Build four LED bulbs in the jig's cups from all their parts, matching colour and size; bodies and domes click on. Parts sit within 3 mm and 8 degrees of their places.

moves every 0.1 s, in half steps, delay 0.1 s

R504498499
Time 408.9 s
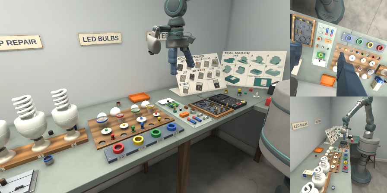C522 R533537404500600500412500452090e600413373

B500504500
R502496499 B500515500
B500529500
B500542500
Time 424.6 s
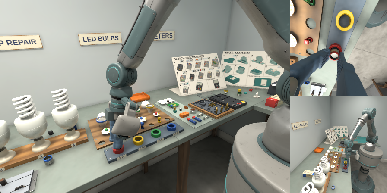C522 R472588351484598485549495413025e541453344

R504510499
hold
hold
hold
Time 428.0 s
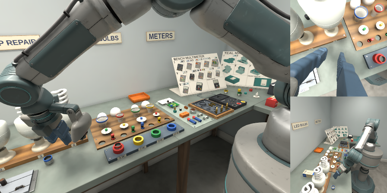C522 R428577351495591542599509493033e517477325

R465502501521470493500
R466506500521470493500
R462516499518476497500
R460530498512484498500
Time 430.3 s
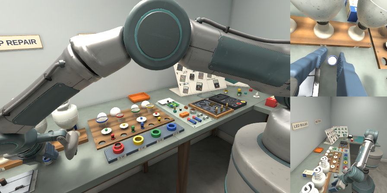C522 R413593351486581557597500524033e507498320

R502496499
hold
hold
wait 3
R504480499
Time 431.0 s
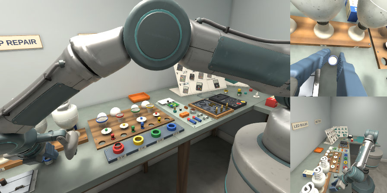C522 R413593351486581557597500524025e506498320

R506462500501502502500
R522436504499510503500
R540420508498518501500
R564420516498526501500
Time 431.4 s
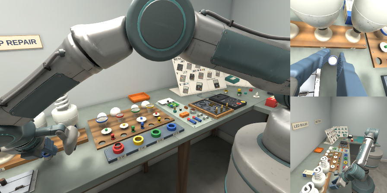C522 R414586352487581557598501522025e509493320

R584438520499532498500
R598462524499534498500
R604480526499534498500
R609494529499532498500
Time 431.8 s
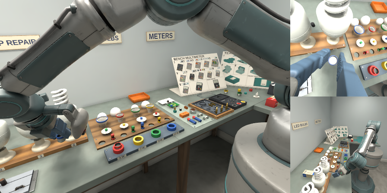C522 R431573356499581558600501500025e516478322

R610502531499532498500
R609508529499534498500
R607510527499534498500
R608512529500532500500
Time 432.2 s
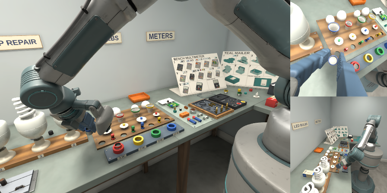C522 R453574363513582556597501477025e524468326

R609510529500532500500
R609510527499532498500
R607510527499532498500
R607510527499532498500
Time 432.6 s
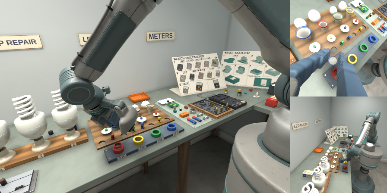C522 R476576369525582552589501455025e530461331

R607508527498532501500
R607508527498532501500
R607508527499532498500
R606510526499532498500
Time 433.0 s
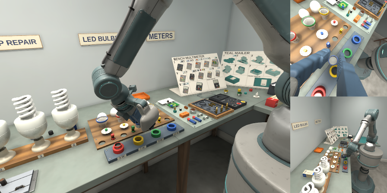C522 R499579376536582544576501435025e537455337

R604508526500532500500
R603508527500530500500
R595508523500528500500
R570512516500522500500
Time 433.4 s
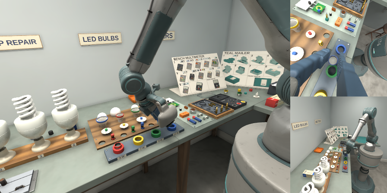C522 R521581382546582533558501419025e544451344

R543510510500512500500
R518506503499504498500
R506500500
hold
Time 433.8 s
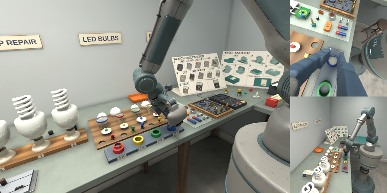C522 R532584384549582528549500413025e546451348

hold
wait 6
R504506499
R504514499501502502500
R504516499
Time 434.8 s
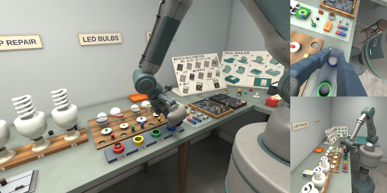C522 R532585384549582528549500413025e546451348

R504512499
R504510499
R501508497
R502506499
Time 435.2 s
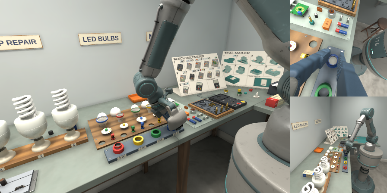C522 R532588384549582528548501413025e544453349

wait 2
R502500499
R502498499500500500510
R502498499500500500508
hold
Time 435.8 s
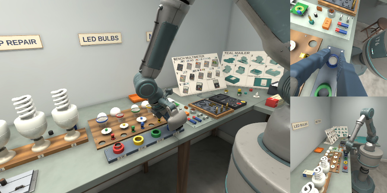C522 R532588384550582528548500413025e543453349

hold
hold
R503496497
R505492496
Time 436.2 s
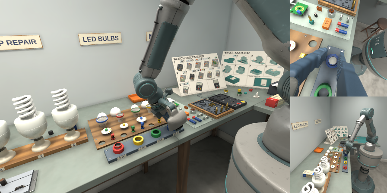C522 R532588384550582528548500413033e543453349

R505478496
R509462501
R529450518501500502500
R556446537499500503500
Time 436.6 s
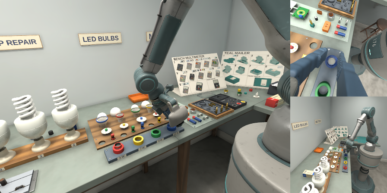C522 R533583384549583528549500413033e547450348

R578460549496500508500
R586476555493500513500
R590488560493500513500
R592494559495500510500
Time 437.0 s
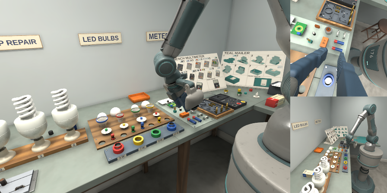C522 R550576396543587524548500413033e563442350

R592498559497500509500
R592500559497500509500
R592500561497498509500
R592500559495500510500
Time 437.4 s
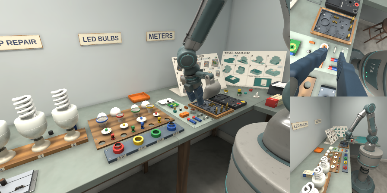C522 R569576409536591520548500412033e577438355

R592498559495500510500
R592498561496500508500
R592500561496500508500
R590500560497500509500
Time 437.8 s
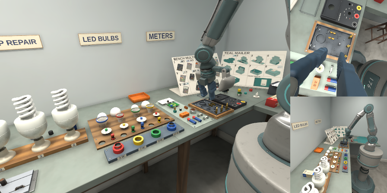C522 R588576422529594516548500412033e588438360

R590498560497500509500
R592498559496500508500
R592500559496500508500
R590500560497500509500
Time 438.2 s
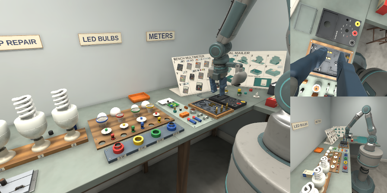C522 R608576435521597512548500412033e597440367

R590500560495500510500
R590500560494500508500
R590500560496500508500
R589500558496500508500
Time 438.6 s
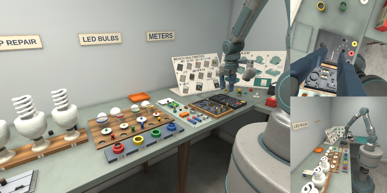C522 R627577449514599507548500412033e608445377

R589500556497500509500
R589502556495500510500
R587508557495500510500
R584516555495500510500
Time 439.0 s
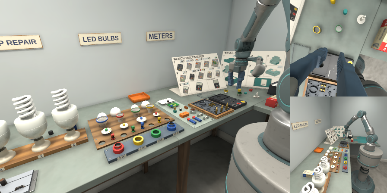C522 R646577462506600503549500413033e620453387

R578530549497502509500
R567544542
R542544527500500500500
R516536510
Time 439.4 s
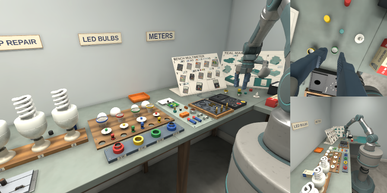C522 R662585473499600500548500412033e631467399

R500518500502500499500
hold
hold
R499498498
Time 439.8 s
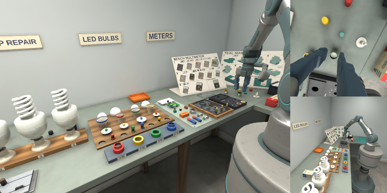C522 R663589474499600500548500412033e633471401

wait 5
R497496497
R494496495
R497496497
hold
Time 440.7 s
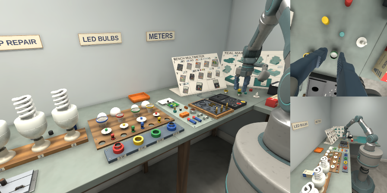C522 R662589474500600500548500412033e633471401

hold
hold
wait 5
R494510494
R491522492
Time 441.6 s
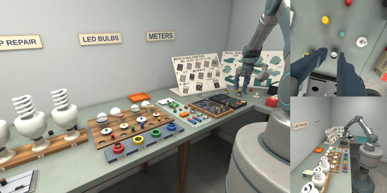C522 R662589474500600500548500412033e633471401

R494526494
R497520497
R497510499
hold
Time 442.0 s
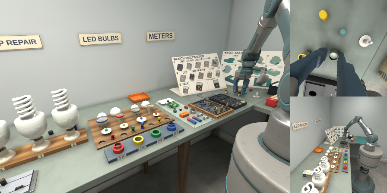C522 R661595473500600500548500412033e633473403

R499496498
R501496497500500500481
hold
R499498498
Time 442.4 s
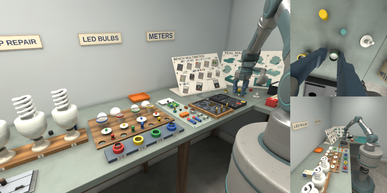C522 R661595473500600500548500412033e633473403

hold
hold
hold
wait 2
R499480498
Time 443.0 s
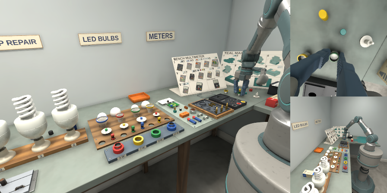C522 R661595473500600500548500412025e633473403

R496460495
R483434486
R465420475
R442424461
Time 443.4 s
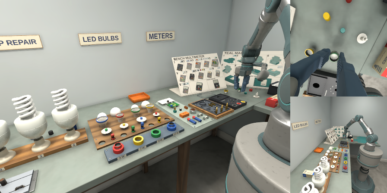C522 R659585472500600500548500412025e632469400

R426444450
R413466443497500499500
R410480440
R408490439
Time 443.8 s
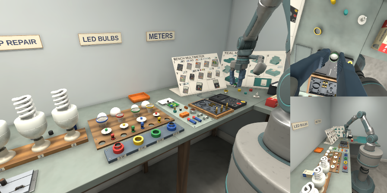C522 R643575461501600500548500412025e622455389

R408494439
R408496439
R408498439
R405498437
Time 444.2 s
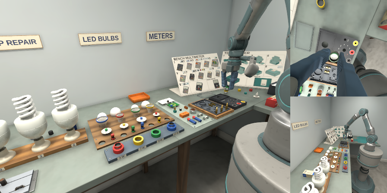C522 R623575447501600500548499412025e612447380

R405498437498500501500
R408496439
R408496439
R406498439
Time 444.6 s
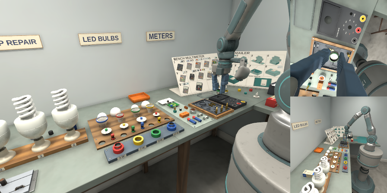C522 R603574434502600499548499412025e603441371

R406498439497500503500
R406498439
R406498439
R405498437
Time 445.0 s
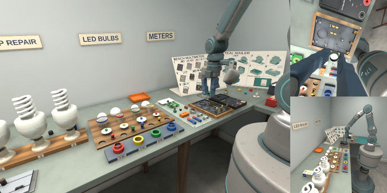C522 R583575421502600498548498412025e596438363

R405498437498500501500
R406498439
R404498440
R406498439
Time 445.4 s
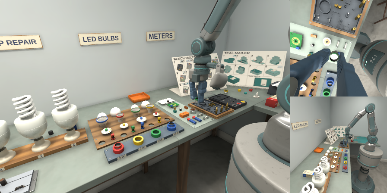C522 R563575408503600498548497412025e589436356

R406498439
R406498439497500503500
R404498440
R406498439
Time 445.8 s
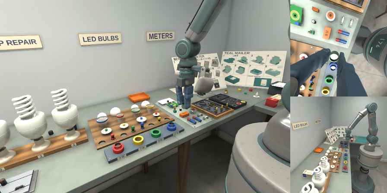C522 R543575394503600497548497412025e581436352

R405500437
R405506437
R408512439496500501500
R414526445
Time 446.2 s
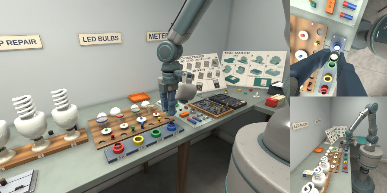C522 R524576381503600497548496412025e572438348

R424540452
R453542469
R479536486
R495520497
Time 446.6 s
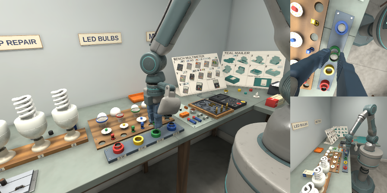C522 R510584372503600496548495412025e560443348

hold
hold
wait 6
R504498501
R506498500
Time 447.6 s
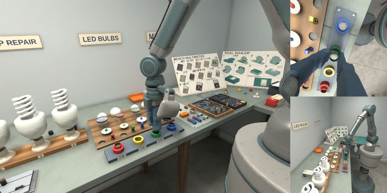C522 R510586372502600496548495412025e557444349

hold
hold
R502498499
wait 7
R502506499
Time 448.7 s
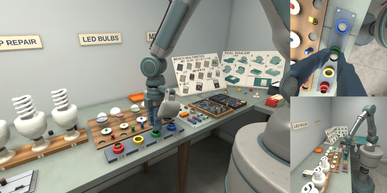C522 R510586372502600496548495412025e557444350

R501514497
R501516497500498500500
R502510499
R504508499
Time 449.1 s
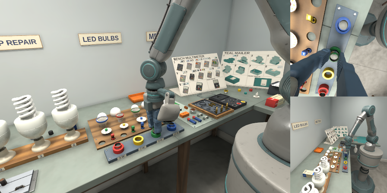C522 R510589372502600496549495413025e555446350

R504508499
R502506499
hold
hold
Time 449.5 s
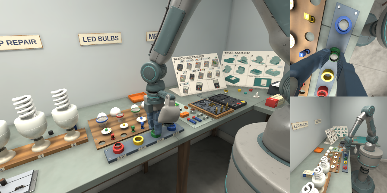C522 R510590372502600496549495413025e554447351

hold
R502496499501500502510
R502496499501500502508
hold
R504498499
hold
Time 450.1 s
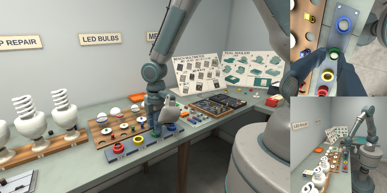C522 R510590372502600496549496413033e554446351

R503496497
R503492497
R503478497
R509462501
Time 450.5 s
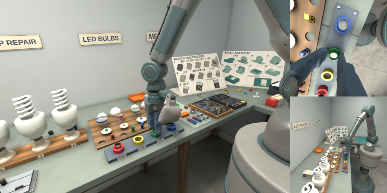C522 R511589372502600496549496413033e555446351

R530448522
R555446544
R573458561
R584476568
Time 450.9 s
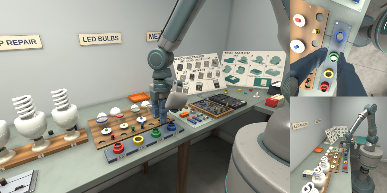C522 R518579378501600496549496413033e565441349

R589488571
R589494571
R589498571504500499500
R590498573
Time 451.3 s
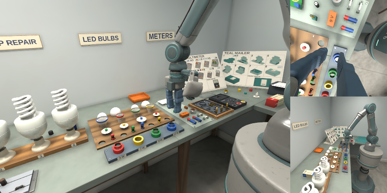C522 R536577394501600495549496413033e575438353

R592498572
R590498573
R590500573
R590500573
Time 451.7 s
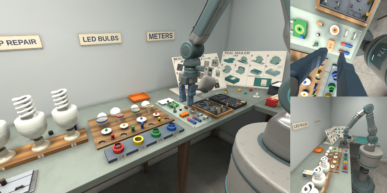C522 R555577410500600496549497413033e583439359

R589500571
R589498571504500499500
R589498571
R589498571
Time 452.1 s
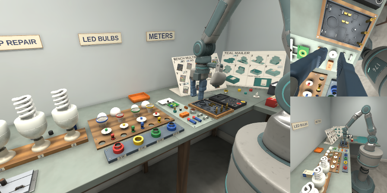C522 R571577423500600497549497413033e590440367

R588500573
R587500571
R589500571503502497500
R589500571
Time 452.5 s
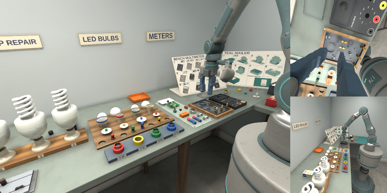C522 R590577439500600497549498413033e597444376

R587500571
R587498569502500499500
R587498569
R587500569
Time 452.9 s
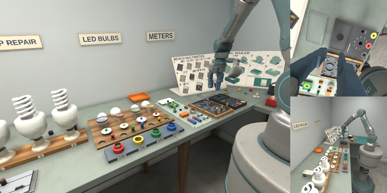C522 R611577457500600498548498413033e605450385

R585500570
R585502570504500499500
R584506568
R583514566
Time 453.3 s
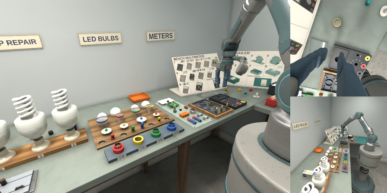C522 R630577473499600499548499413033e614459395

R578530564
R567544555
R539546532
R516538512
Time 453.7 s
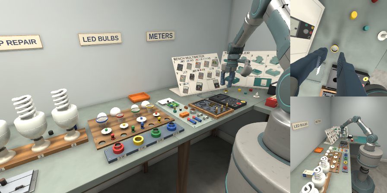C522 R644584485499600499549499413033e623473406

R503518501
R500504500
hold
R497498497
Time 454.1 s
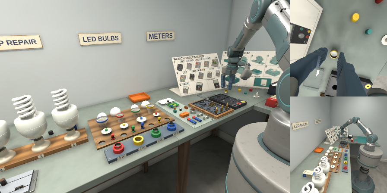C522 R646589487500600500548500413033e625477408

hold
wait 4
R497496497
hold
R497496497
